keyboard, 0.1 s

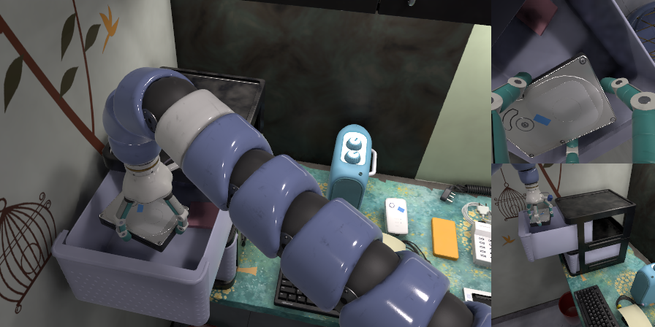R -165 672 550, 3 100 2, 7 2 -100, 103, tips 0 -67 147, 42 23 149, -56 31 147. Camera 1060, 1 69 73, 100 -1 0

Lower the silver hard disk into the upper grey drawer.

> f23 x15
